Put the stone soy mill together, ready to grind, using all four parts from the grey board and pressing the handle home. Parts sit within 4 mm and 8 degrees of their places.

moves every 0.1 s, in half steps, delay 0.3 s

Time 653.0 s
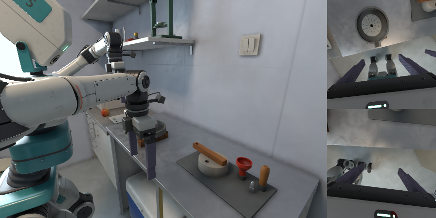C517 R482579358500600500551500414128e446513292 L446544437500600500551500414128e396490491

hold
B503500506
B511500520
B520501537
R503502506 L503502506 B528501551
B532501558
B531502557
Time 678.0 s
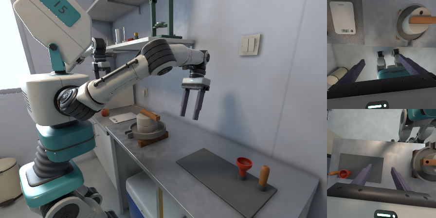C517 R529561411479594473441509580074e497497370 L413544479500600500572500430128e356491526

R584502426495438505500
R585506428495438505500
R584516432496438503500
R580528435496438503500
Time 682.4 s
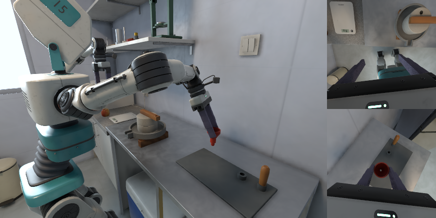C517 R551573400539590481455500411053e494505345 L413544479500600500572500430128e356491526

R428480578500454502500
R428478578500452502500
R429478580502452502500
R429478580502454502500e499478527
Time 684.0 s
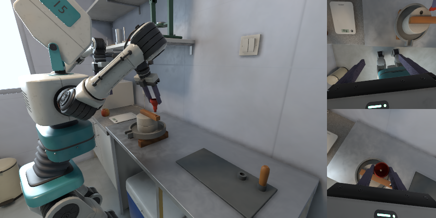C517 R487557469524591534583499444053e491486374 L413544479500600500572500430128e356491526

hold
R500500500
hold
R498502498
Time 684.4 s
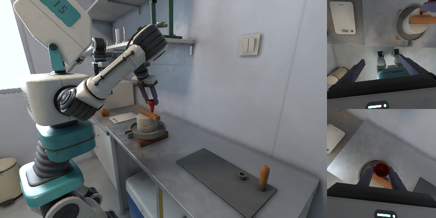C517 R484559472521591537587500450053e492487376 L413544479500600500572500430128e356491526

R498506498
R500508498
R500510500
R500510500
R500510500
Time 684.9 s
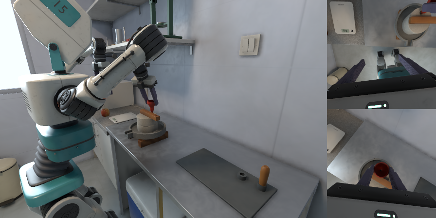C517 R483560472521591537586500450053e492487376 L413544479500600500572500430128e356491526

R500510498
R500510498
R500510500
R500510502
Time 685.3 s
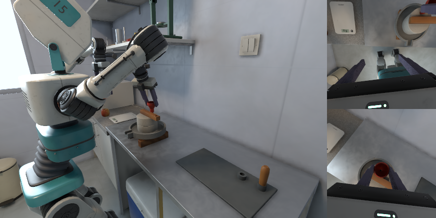C517 R483562472521591537586500450053e492487377 L413544479500600500572500430128e356491526

R500510500
R500508500
R500504500
hold
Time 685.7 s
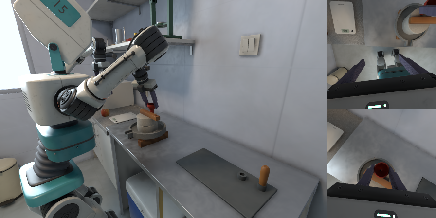C517 R483565472521591537586500450053e492488377 L413544479500600500572500430128e356491526

hold
R500502500498500500521
hold
hold
hold
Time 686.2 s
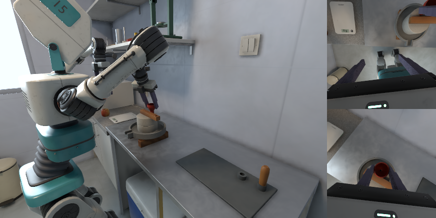C517 R483565472521591537586500450053e492488378 L413544479500600500572500430128e356491526

R500500500
hold
hold
hold
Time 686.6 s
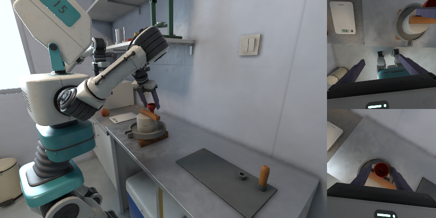C517 R483565472521591536586500450074e492488378 L413544479500600500572500430128e356491526

R500480500
R502456498
R515436483502508500500
R533428466500516500476e492494457
R553448444500520500500e500510443
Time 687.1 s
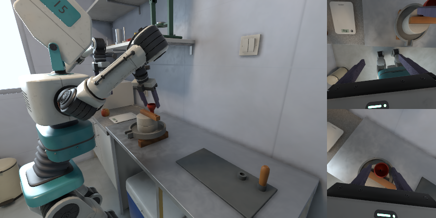C517 R483562472521591536586500450074e492487377 L413544479500600500572500430128e356491526

R569478429500522500500e506524430
R576500422500522500500e507536428
R577512419498522498500e506542432
R575518420498524498500
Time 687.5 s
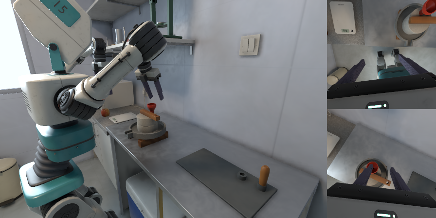C517 R492550462525591534580500440056e491486368 L413544479500600500572500430128e356491526

R575520420500524500500
R575520420500524500500
R575520420498524498500
R576522422498524498500
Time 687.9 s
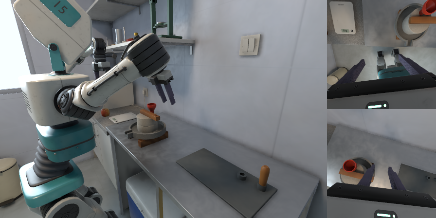C517 R509552445531591529568500427050e492496352 L413544479500600500572500430128e356491526

R576522422498524498500e499560460
R575520420498524498500
R575520420498524498500
R573520420500524498500
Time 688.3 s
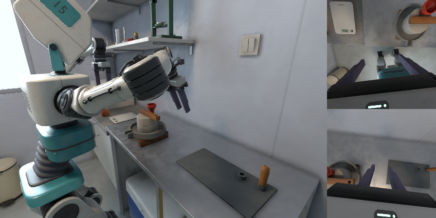C517 R526557427535591523554501416050e491508339 L413544479500600500572500430128e356491526

R573522420500524500500
R575520420498522500500
R575520420498522498500
R573520420500524498500
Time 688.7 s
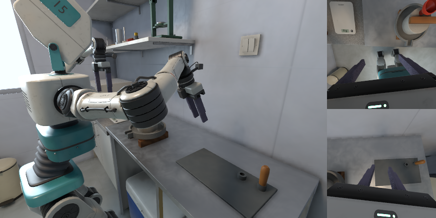C517 R543562409539591516538501407050e490521332 L413544479500600500572500430128e356491526

R573520420500524498500
R576520422498524498500
R574520422498524498500
R574522422500524498500
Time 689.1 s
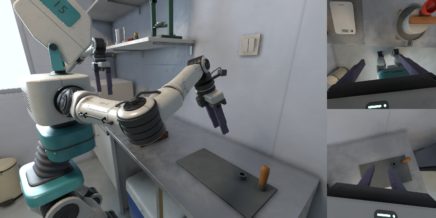C517 R559567391541591509521501402050e489529328 L413544479500600500572500430128e356491526

R572526422500524498500
R568530427498522498500
R560534437500520498500
R541532458500514498500e508492513
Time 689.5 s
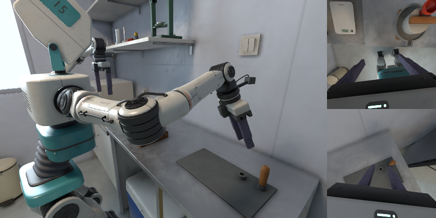C517 R576572373541591502503500400050e489529329 L413544479500600500572500430128e356491526

R524526477499508496500
R511514494
hold
hold
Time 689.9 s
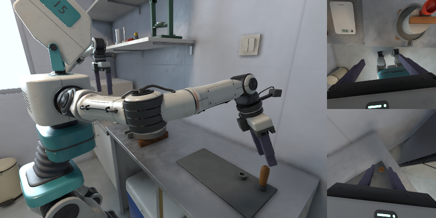C517 R586580361541591496490500401050e491525332 L413544479500600500572500430128e356491526

hold
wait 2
R502516500500500502500
R502534500
R502550500
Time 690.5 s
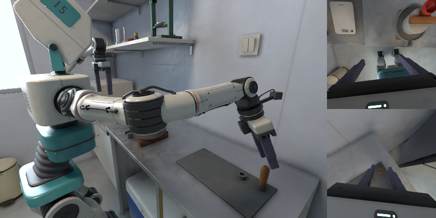C517 R587581361543590495489500401050e491526332 L413544479500600500572500430128e356491526

R500560500
R500548500
R498530500
R498514500
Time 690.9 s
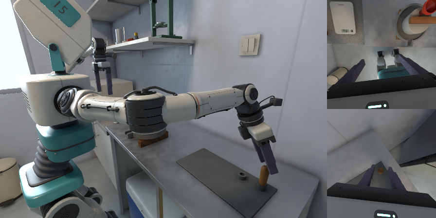C517 R588587361542591495489500401050e491526332 L413544479500600500572500430128e356491526

hold
hold
R500498500500500500460
R500500500500500500460
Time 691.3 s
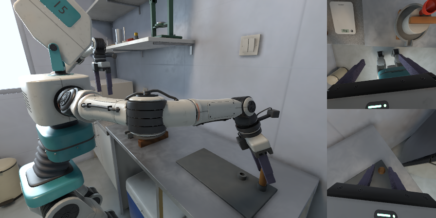C517 R587595361542591495489500401050e491527332 L413544479500600500572500430128e356491526

R502500500500500500460
R502500500500500500460
R500500500
hold
hold
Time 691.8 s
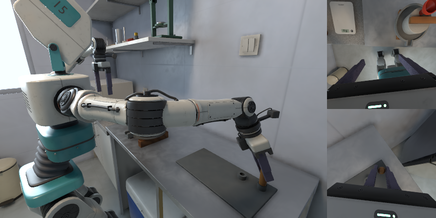C517 R587595361542591495489500401025e491527332 L413544479500600500572500430128e356491526

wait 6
R500480500
R496456503500498500500
R481438518500490500500
R464430537500482500500
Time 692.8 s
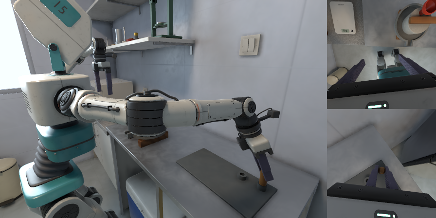C517 R587595361542591495489500401024e491527332 L413544479500600500572500430128e356491526

R445438554500474500500
R431454567498466502500
R423464570498464502500
R421468573500466502500e492520489 L504502499500502498460
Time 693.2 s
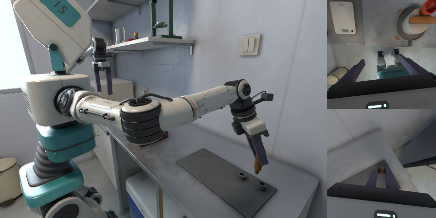C517 R582581366543590500499500400024e489529329 L413544479500600500572500430128e356491526

R420472575502466502500 L518506499503506493460
R418476575500464502500 L532512498506512489460
R420474577500462502500 L550518497509518482500
R418474575500464502500 L562520497510522476500
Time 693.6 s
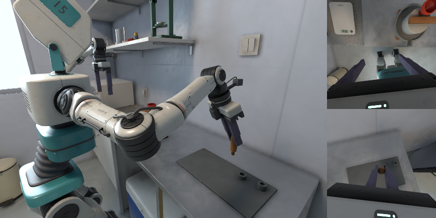C517 R565572382541590510525499403024e486537326 L414544479501600500571499429128e356491526

R418472575500464502500 L564520495510524474460
R418472575500464502500 L564520495510524476460
R418472575501464504500 L566520494510524476460
R418474575501464504500 L566522494510524476460
